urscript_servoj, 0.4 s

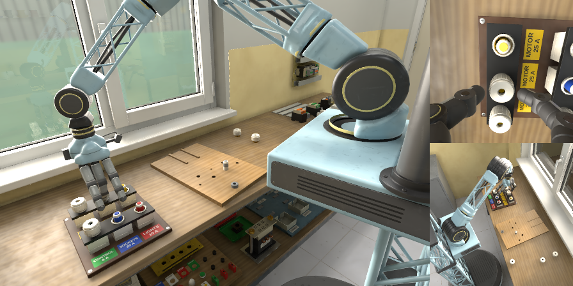R joints -10 53 30 93 -35 44 -113, 679 369 102, -1 0 -100, -98 20 1, 48, tips 0 -37 176, 30 125 157, 0 34 178, -30 125 157. Torso joints 552. Camera -50 644 544, 60 -69 -41, -77 -64 -5
servoj([-0.1726, 0.9172, 0.5298, 1.6281, -0.6038, 0.7706, -1.9685])
rq_move(175)
set_thumb([0.000, -0.037, 0.176])
set_index([0.030, 0.125, 0.157])
set_middle([0.000, 0.034, 0.178])
set_ring([-0.030, 0.125, 0.157])
set_torso([0.552])

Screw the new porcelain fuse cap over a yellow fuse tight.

servoj([-0.1052, 0.9654, 0.6369, 1.6300, -0.7415, 0.8027, -2.4155])
rq_move(176)
set_thumb([0.000, -0.036, 0.176])
set_ring([-0.030, 0.124, 0.158])
